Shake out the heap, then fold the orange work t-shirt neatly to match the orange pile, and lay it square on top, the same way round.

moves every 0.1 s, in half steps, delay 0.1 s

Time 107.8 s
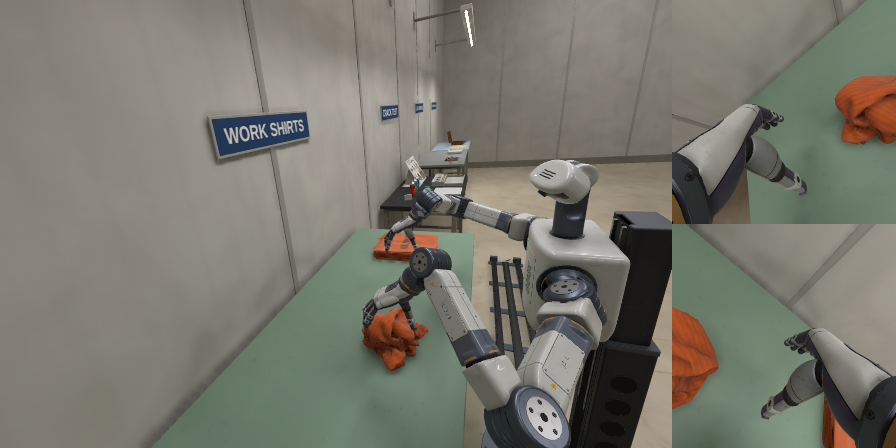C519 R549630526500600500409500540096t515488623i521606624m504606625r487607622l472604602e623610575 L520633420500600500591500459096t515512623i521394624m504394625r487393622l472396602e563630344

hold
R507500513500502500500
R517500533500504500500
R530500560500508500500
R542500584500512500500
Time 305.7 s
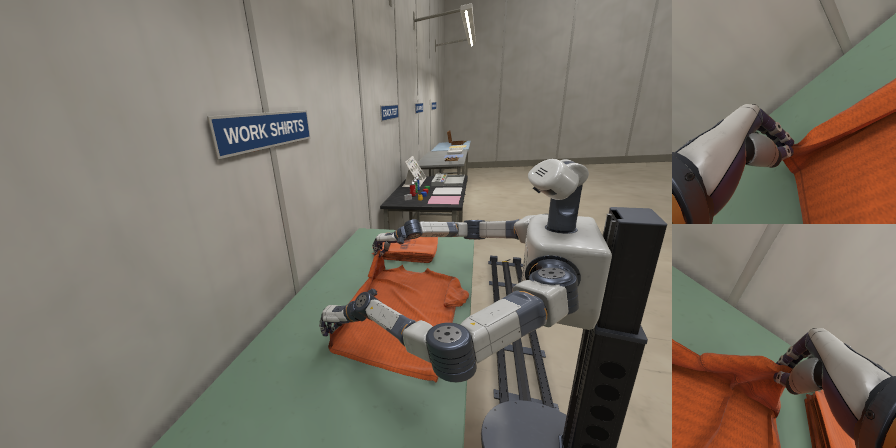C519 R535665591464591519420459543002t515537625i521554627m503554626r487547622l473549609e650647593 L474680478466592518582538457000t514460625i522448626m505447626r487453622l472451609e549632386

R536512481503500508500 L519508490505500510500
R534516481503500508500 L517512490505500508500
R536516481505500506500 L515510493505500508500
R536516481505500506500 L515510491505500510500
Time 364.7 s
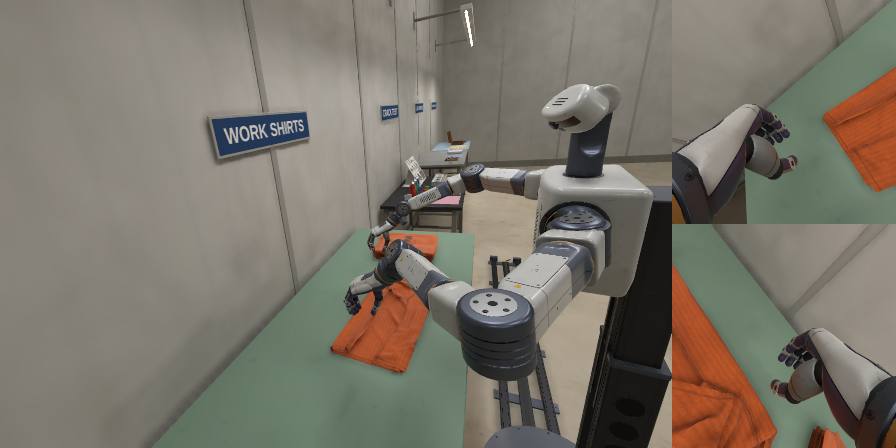C519 R533650580490599500401490502031t515524624i521569625m504570625r488570621l472572609e637573568 L504631435492600504588509454030t515476624i521431625m504431626r487430621l472428609e546578339

R511464513502508496500
R505482506
R500494502
hold
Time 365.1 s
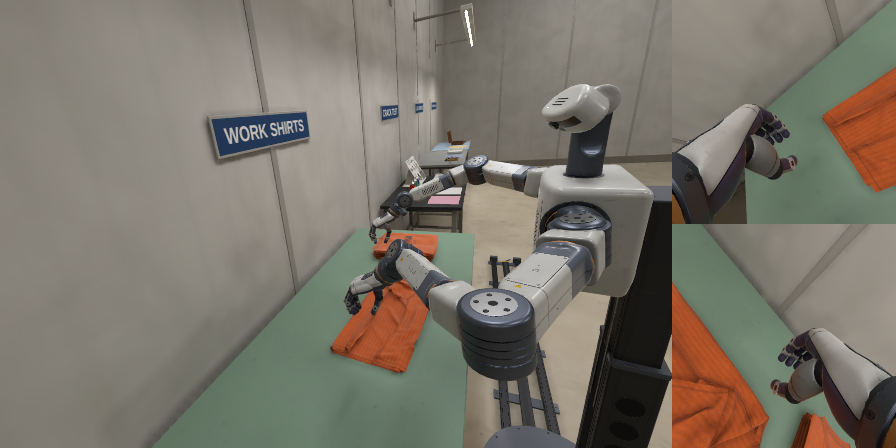C519 R535643583492600501401492507031t515524624i521569625m504570625r488570621l472572609e638569568 L504631435492600504588509454030t515476624i521431625m504431626r487430621l472428609e546578339

hold
hold
B500500504
B500500516
B500500532
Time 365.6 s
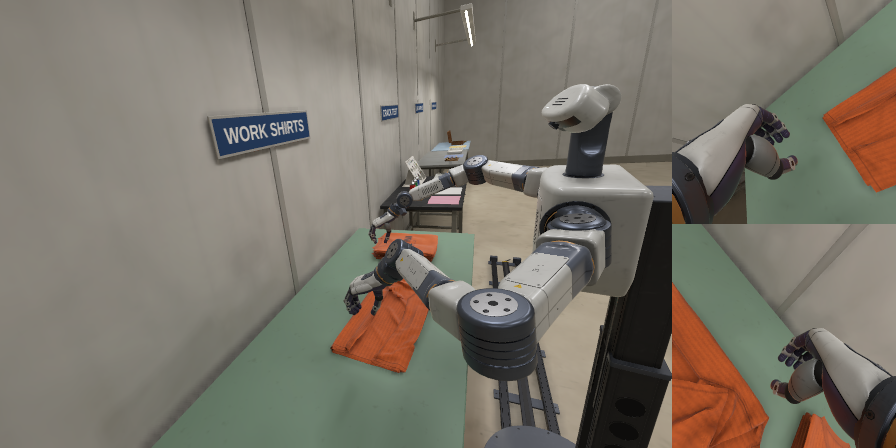C519 R532644581491600501400491505031t515524624i521569625m504570625r488570621l472572609e636569568 L505631432492600504589509455030t515476624i521431625m504431626r487430621l472428609e547578337

B500500547
R498498496500500500500 B500500558
B500500566
B500500569
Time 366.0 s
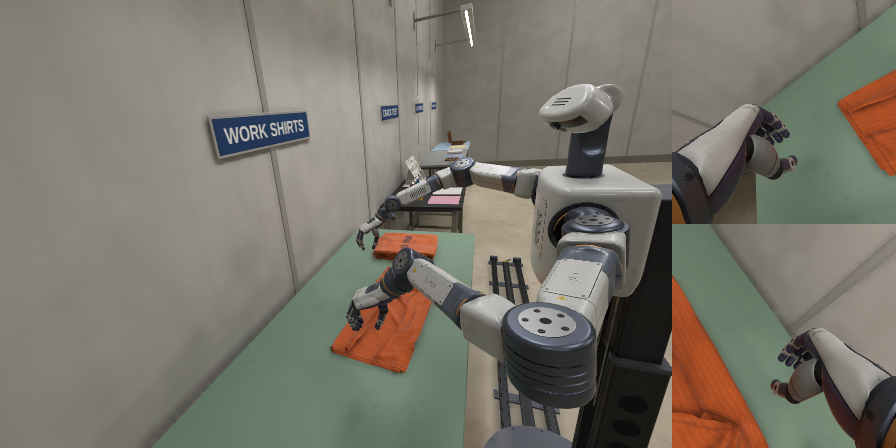C519 R509643557492600499401492488031t515524624i521569625m504570625r488570621l472572609e613570562 L506631407491600503595509471030t515476624i521431625m504431626r487430621l472428609e565578320

B500500569
R502500502 B500500564
B500500557
B500500545
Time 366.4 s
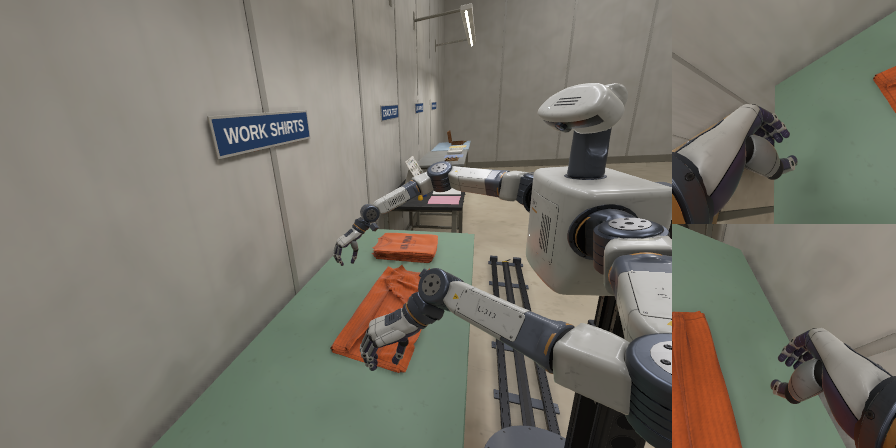C519 R487643526492600498405492469031t515524624i521569625m504570625r488570621l472572609e589569551 L514631378491600501599509490030t515476624i521431625m504431626r487430621l472428609e588578305

B499500531
B499500515
hold
hold
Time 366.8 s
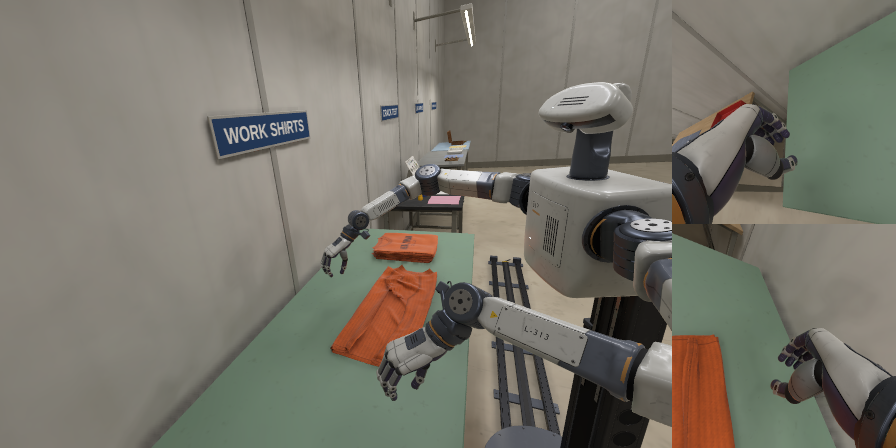C519 R482643516492600497407492463031t515524624i521569625m504570625r488570621l472572609e582569547 L518631370491600501599509496030t515476624i521431625m504431626r487430621l472428609e596578301

hold
hold
hold
hold
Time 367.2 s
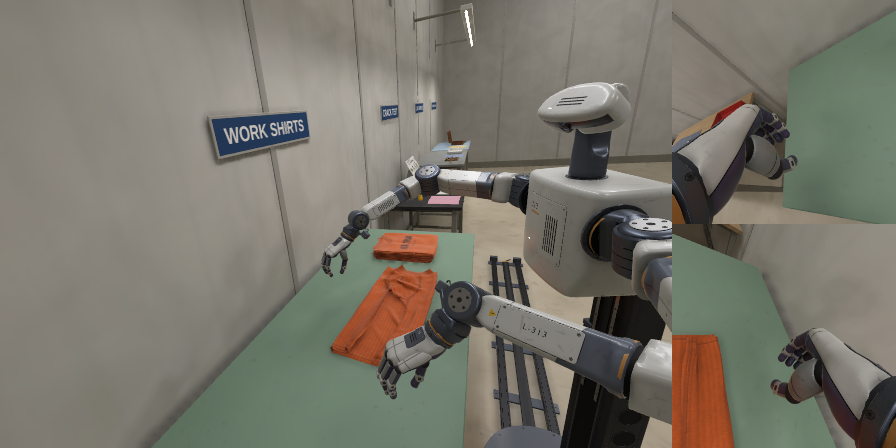C519 R482644517492600497407491464031t515524624i521569625m504570625r488570621l472572609e582569548 L518631370491600500600509496030t515476624i521431625m504431626r487430621l472428609e596578301

hold
hold
R500502500 L500502500
R500510500e500510500 L500510500e500510500
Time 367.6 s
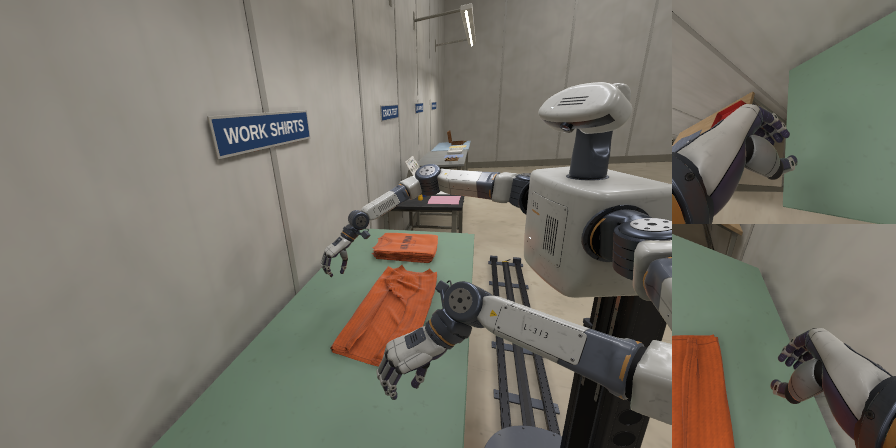C519 R482644517492600497407491464031t515524624i521569625m504570625r488570621l472572609e582569547 L518631370491600500600509496030t515476624i521431625m504431626r487430621l472428609e596578301

R500524500e500526500 L500524500e500524500
R500540500e500540500 L500540500e500538500
R498552500e498548498 L498552500e500546500
R498554500e498548498 L498554500e500546500
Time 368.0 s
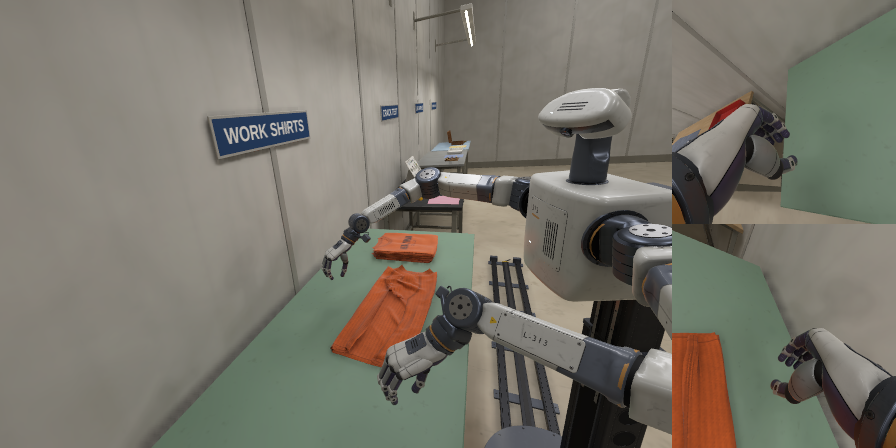C519 R482649516492600497407491464031t515524624i521569625m504570625r488570621l472572609e582577547 L518637370491600500600509496030t515476624i521431625m504431626r487430621l472428609e596585301

R500540500e500540500 L500540500e500538500
R500536500e500538500 L502538500e500538500
R502542500e500544500 L502544500e500546500
R500548500e500548500 L500548500e500550500
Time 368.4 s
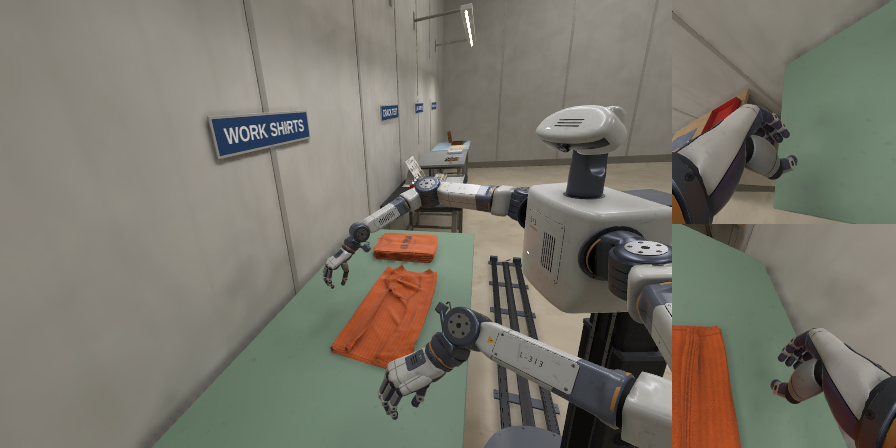C519 R482660516492600497407491464031t515524624i521569625m504570625r488570621l472572609e582585547 L518647370491600500599509496030t515476624i521431625m504431626r487430621l472428609e596593301

R500546500e500546500 L498546500e500546500
R500546500e500546500 L500546500e500544500
R500544500e500546500 L500544500e500546500
R500536500e502542502 L502536500e500544500
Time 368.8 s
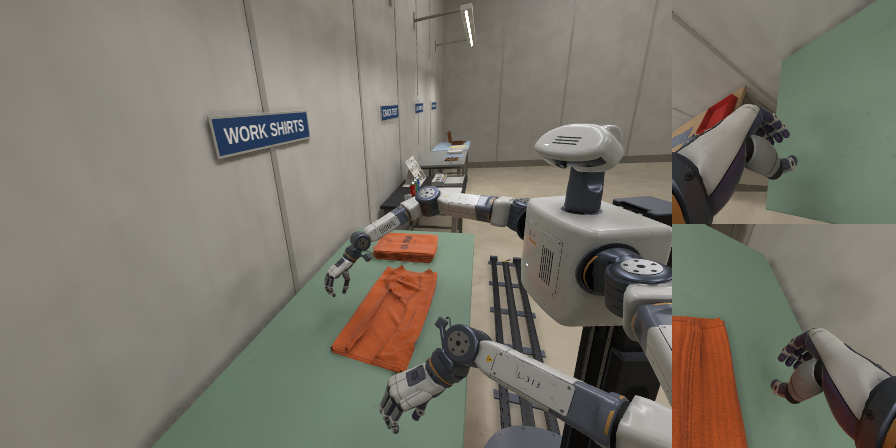C519 R482669516492600497407492464031t515524624i521569625m504570625r488570621l472572609e582595547 L518657370491600500599509496030t515476624i521431625m504431626r487430621l472428609e596603301

R500522500e502528502 L500522500e500532500
L500508500
hold
hold
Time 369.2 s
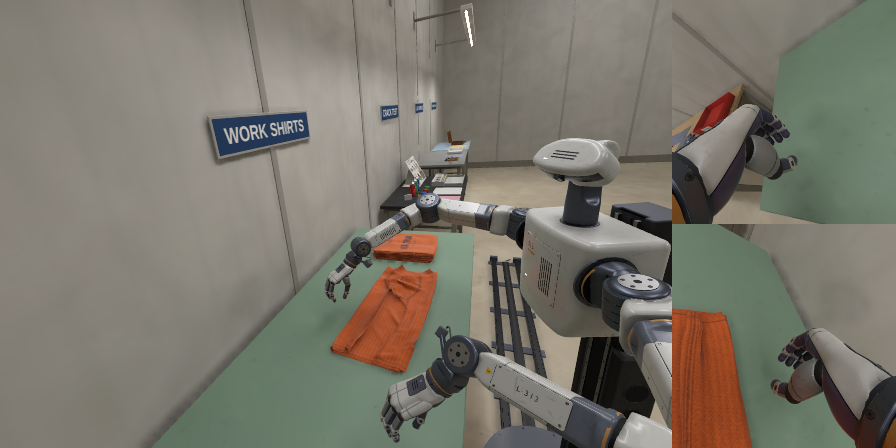C519 R482672516492600497407491464031t515524624i521569625m504570625r488570621l472572609e582598548 L518660370491600500600509496030t515476624i521431625m504431626r487430621l472428609e596607301

hold
hold
R500502496500498500500t500495500i500505500m500505500r500506500l500506500 L501502508500506500500t500505500i500495500m500495500r500495500l500495500
R499502490500496498500t500493500i500507500m500507500r500507500l500507500 L501504516500512500500t500506500i500494500m500494500r500494500l500494500
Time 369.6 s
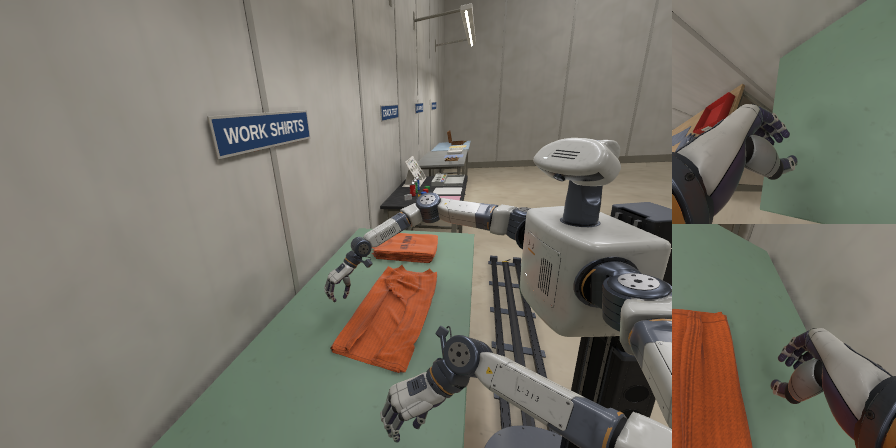C519 R482672516492600497407491463033t515523624i521570625m504571625r488571621l472573609e582598548 L518660370491600500599509494032t515477624i521430625m504430626r487429621l472427609e596607301

R499502484502494498500 L502508526502520500500
R498504480502492498500 L503510534502524500500
R498504478502492498500 L506510538502528502500
R498504476502490498500 L506510538500528502500
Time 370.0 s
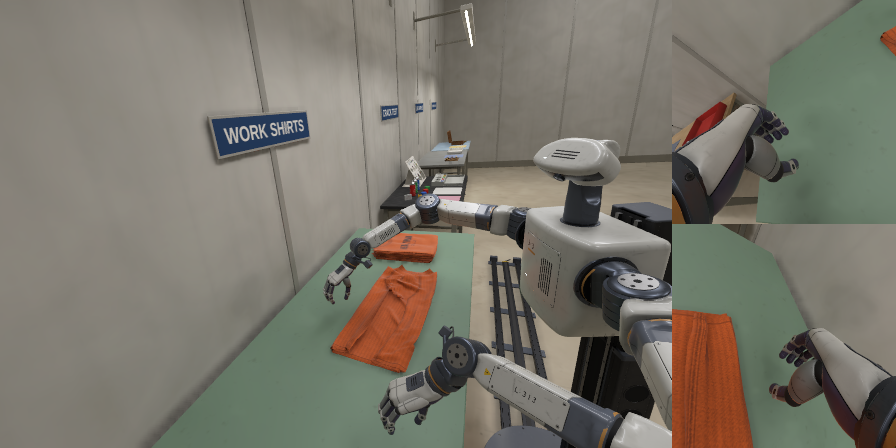C519 R482673513493600498409493459044t515517624i521576625m504576625r488577621l472578609e581600546 L518661376491600502598509481042t515482624i521425625m504425626r487424621l472422609e594608302

R498502476502490498500 L506510538502528502500
R498502476502492498500 L504510538502528502500
R498504478502492496500 L504510538502528500500
R498504476504490496500 L504510538502528500500
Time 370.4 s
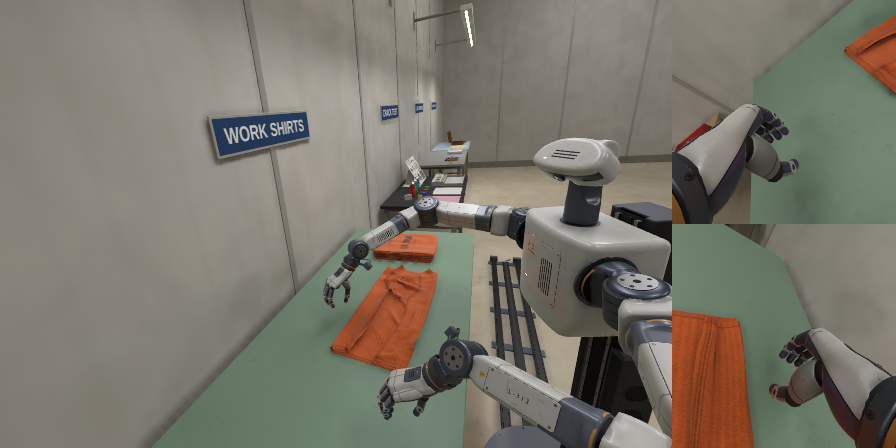C519 R482673508496600499412496453044t515517624i521576625m504577625r488577621l472578609e578601543 L519663385491599505591510460042t515482624i521425625m504425626r487424621l472422609e592609303

R498504478504490498500 L504510538502528502500
R498502476502492498500 L506510538502530502500
R498502478502492498500 L506510538502528500500
R498502476502492498500 L505510536502528500500
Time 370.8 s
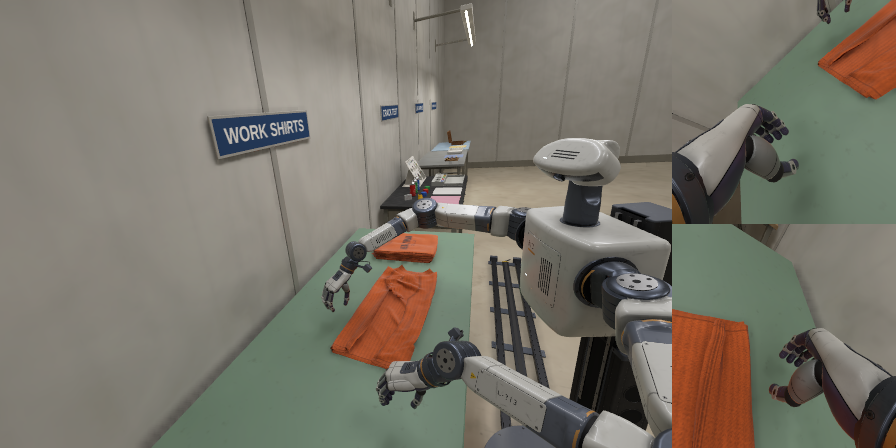C519 R481674504498600500415498448045t515517624i521576625m504577625r488577621l472578609e576602541 L520665391492599508582511444042t515482624i521425625m504425626r487424621l472422609e589610305

R498504476502490498500e488498483 L504510538500528502500e477494514
R500504476502490496500 L504510538500528502500e477496514
R498502478502492498500 L504508538502528502500
R498502478502492498500 L506510538502528500500
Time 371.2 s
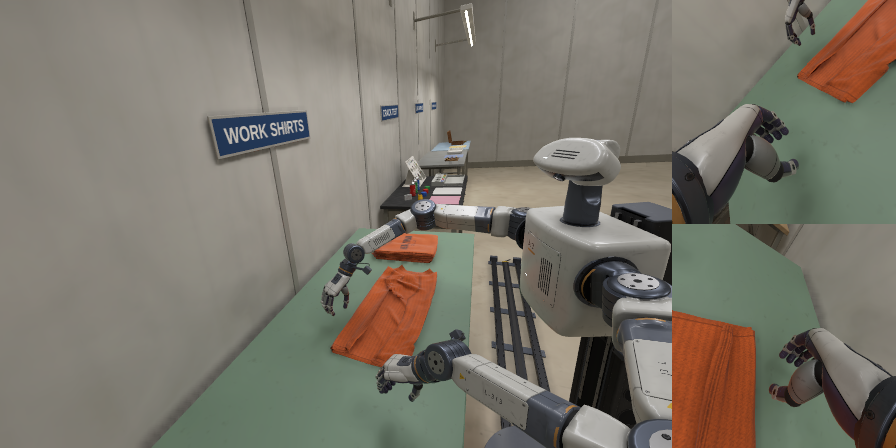C519 R481674499500600502418501442045t515517624i521576625m504577625r488577621l472578609e574602537 L521667400493599510568512428042t515482624i521425625m504425626r487424621l472422609e584609308

R498504476502490498500 L506510538502528500500
R498504478502492496500 L504510538502528500500
R498504478502492498500 L504510538502528502500
R498502476502492498500 L504510538502528502500
